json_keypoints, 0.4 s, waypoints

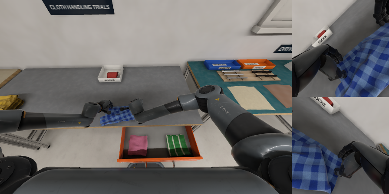R 522 66 829, -1 -1 -100, 100 -5 -1, 38, tips 17 19 123, 26 74 124, 6 74 124, -15 75 121. L 508 280 833, 2 0 -100, -100 4 -2, 34, tips 17 -21 123, 26 -72 124, 6 -73 124, -15 -73 121. Base. Head 0 52. Camera 125 0 1485, 62 0 -79, 0 -100 0
{"right": {"points": [523.2, 66.3, 948.7, 493.4, 67.2, 828.8, 551.5, 64.0, 828.5], "thumb": [17.0, 19.4, 123.4], "index": [26.0, 73.6, 124.4], "middle": [5.6, 74.5, 124.3], "ring": [-15.1, 74.6, 121.2]}, "left": {"points": [505.7, 279.5, 953.0, 481.1, 281.1, 832.5, 535.2, 278.9, 833.6], "thumb": [16.9, -21.5, 123.2], "index": [25.8, -71.8, 124.4], "middle": [5.6, -72.5, 124.2], "ring": [-15.0, -73.4, 121.0]}, "base": [0.0, 0.0, 0.000], "head": [-0.002, 0.908]}

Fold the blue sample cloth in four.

{"right": {"points": [523.5, 67.6, 948.4, 493.5, 68.6, 828.5, 551.9, 65.4, 828.2], "thumb": [17.0, 18.9, 123.4], "index": [25.9, 73.7, 124.4], "middle": [5.6, 74.7, 124.3], "ring": [-15.4, 74.5, 121.3]}, "left": {"points": [508.1, 281.7, 952.6, 482.6, 283.4, 832.1, 538.5, 281.0, 833.2], "thumb": [16.9, -20.6, 123.3], "index": [25.8, -72.8, 124.5], "middle": [5.6, -73.5, 124.1], "ring": [-15.3, -73.7, 120.9]}, "head": [0.000, 0.908]}
